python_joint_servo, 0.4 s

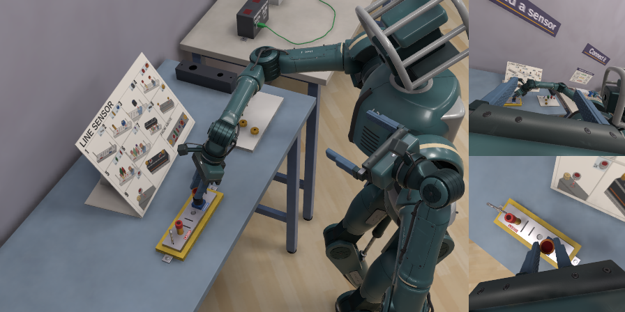R joints 81 16 -88 81 -118 72 52, 582 -10 92, 41 11 -90, 28 -96 1, 28. L joints 49 62 41 128 -57 86 31, 238 267 531, 59 -80 -7, -78 -59 20, 110. Torso joints 440. Base. Camera 493 1111 1388, -1 -69 -72, -100 8 -6
right.servo_j([1.420, 0.283, -1.531, 1.412, -2.061, 1.264, 0.900])
right.gripper.move(0.028)
left.servo_j([0.861, 1.079, 0.712, 2.241, -0.989, 1.495, 0.537])
left.gripper.move(0.110)
torso.move(0.440)
base.move(0.000, 0.000, 0.000)

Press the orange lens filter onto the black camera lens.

right.servo_j([1.410, 0.286, -1.535, 1.411, -2.070, 1.253, 0.901])
right.gripper.move(0.000)
